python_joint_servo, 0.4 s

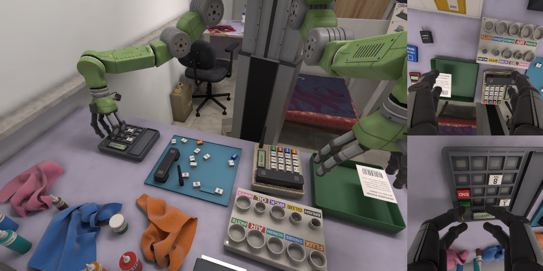R joints 19 5 42 48 161 103 19, 577 -311 68, 22 17 -96, -34 94 9, 34, tips 18 -25 147, 18 26 146, -18 23 146, -18 -23 146. L joints 37 -25 86 53 118 150 -164, 392 429 217, 0 0 -100, 42 -91 0, 126, tips 18 74 147, 18 -74 147, -18 -74 147, -18 74 147. Torso joints 775. Base. Camera 805 339 579, -57 -47 -68, -61 79 -3
right.servo_j([0.339, 0.082, 0.729, 0.835, 2.810, 1.805, 0.327])
right.gripper.move(0.034)
right.move_thumb(0.018, -0.025, 0.147)
right.move_index(0.018, 0.026, 0.146)
right.move_middle(-0.018, 0.023, 0.146)
right.move_ring(-0.018, -0.023, 0.146)
left.servo_j([0.642, -0.441, 1.504, 0.926, 2.062, 2.622, -2.859])
left.gripper.move(0.126)
left.move_thumb(0.018, 0.074, 0.147)
left.move_index(0.018, -0.074, 0.147)
left.move_middle(-0.018, -0.074, 0.147)
left.move_ring(-0.018, 0.074, 0.147)
torso.move(0.775)
base.move(0.000, 0.000, 0.000)

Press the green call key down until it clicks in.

right.servo_j([0.342, 0.115, 0.672, 0.804, 2.854, 1.746, 0.337])
right.gripper.move(0.033)
right.move_thumb(0.018, -0.024, 0.147)
right.move_index(0.018, 0.025, 0.146)
right.move_middle(-0.018, 0.024, 0.146)
right.move_ring(-0.018, -0.024, 0.146)
left.servo_j([0.639, -0.435, 1.500, 0.923, 2.061, 2.621, -2.856])
